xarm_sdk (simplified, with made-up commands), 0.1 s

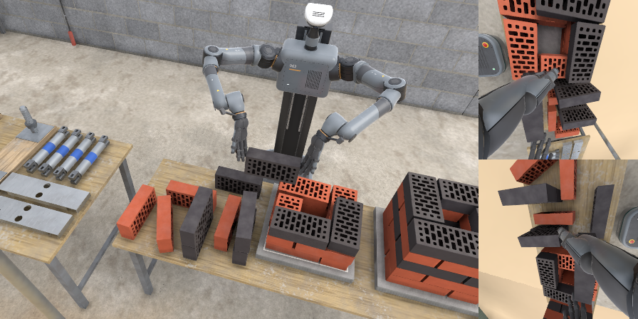R 668 -173 449, 70 70 -16, -2 -20 -98, 27, tips 58 103 74, 33 141 99, 6 153 101, -23 154 82. L 681 44 441, 63 -75 -21, 11 -18 98, 28, tips 58 -103 74, 33 -143 97, 6 -153 101, -23 -155 80. Base. Camera 1698 -11 1455, -68 -13 -72, -24 97 5
right.set_servo_cartesian([668.4, -173.4, 448.5, -99.2, -7.2, -43.7])
right.set_gripper_position(242)
right.move_thumb(58.1, 103.0, 73.6)
right.move_index(33.1, 140.8, 99.2)
right.move_middle(5.6, 152.9, 101.4)
right.move_ring(-23.1, 154.3, 81.8)
left.set_servo_cartesian([681.5, 44.0, 441.4, 102.0, -1.6, 39.9])
left.set_gripper_position(249)
left.move_thumb(58.0, -103.0, 73.9)
left.move_index(33.3, -142.5, 96.6)
left.move_middle(5.6, -152.6, 101.5)
left.move_ring(-23.2, -155.1, 80.3)
base.move(0.0, 0.0, 0.0)

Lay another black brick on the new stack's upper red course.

right.set_servo_cartesian([665.7, -102.7, 469.9, -95.0, -0.8, -46.7])
right.set_gripper_position(245)
right.move_thumb(58.2, 102.9, 73.6)
right.move_index(33.2, 143.5, 95.3)
right.move_middle(5.6, 153.3, 100.6)
right.move_ring(-19.3, 120.6, 115.5)
left.set_servo_cartesian([678.7, 80.1, 463.5, 97.7, 3.5, 43.9])
left.set_gripper_position(252)
left.move_thumb(58.0, -102.9, 74.0)
left.move_index(33.2, -142.0, 96.8)
left.move_ring(-19.4, -120.1, 115.6)
